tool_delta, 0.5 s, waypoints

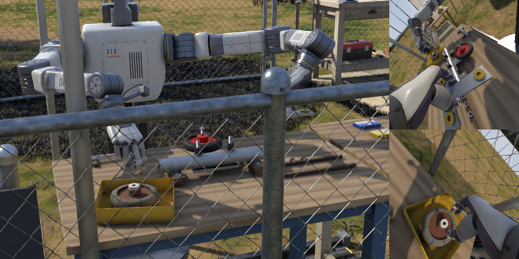R -172 537 1334, 0 100 0, 53 0 -85, 42, tips 15 18 124, 23 76 126, 6 76 125, -10 40 66, -21 39 59. L 266 484 1643, 1 100 -3, 96 0 29, 34, tips 15 -22 125, 23 -71 125, 6 -71 125, -11 -43 56, -22 -42 51. Base. Camera 651, -1 31 95, 100 2 0

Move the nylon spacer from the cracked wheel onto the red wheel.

R500500548500500500501t500500500i500500500m500501500r500500500l500500500 L501500497500500500485t502469490i498517495m499516493r500500500l500500500 B500500500
